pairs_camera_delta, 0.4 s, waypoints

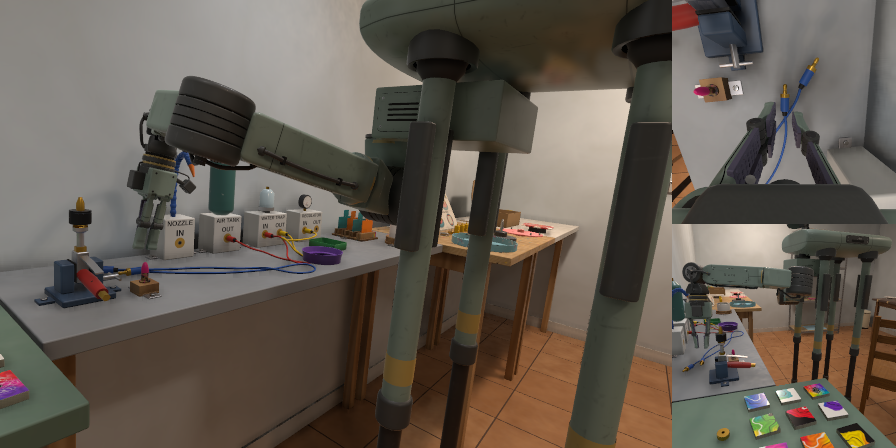R -399 31 808, -21 98 2, -71 -17 68, 21. Base. Camera 259, 9 -99 -14

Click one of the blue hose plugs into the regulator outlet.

position x=-30 y=+39 z=-19 rotation rx=-0.5 ry=+0.3 rz=+0.5 | base forward=+0 left=+0 turn_left=+0.0
